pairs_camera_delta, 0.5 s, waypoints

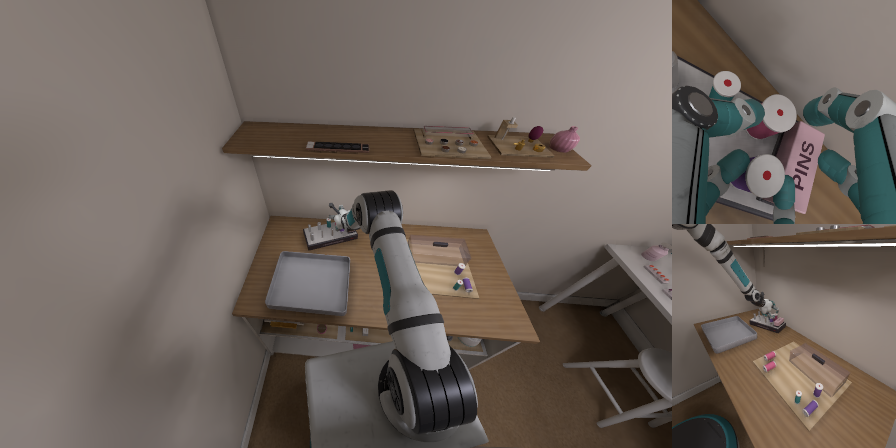R 28 -31 1228, -15 -10 98, 97 15 16, 56, tips 0 -36 146, 34 -11 147, 21 29 146, -21 29 147, -34 -11 147. Base. Camera 1822, 0 -68 -73

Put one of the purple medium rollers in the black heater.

position x=+0 y=+14 z=+14 rotation rx=+0.1 ry=+0.0 rz=+0.0 grip=-2 thumb thumb_x=+0 thumb_y=+0 thumb_z=+0 index index_x=+0 index_y=+0 index_z=-1 middle middle_x=+0 middle_y=+1 middle_z=+0 ring ring_x=-1 ring_y=-3 ring_z=-1 little little_x=+2 little_y=+3 little_z=-1
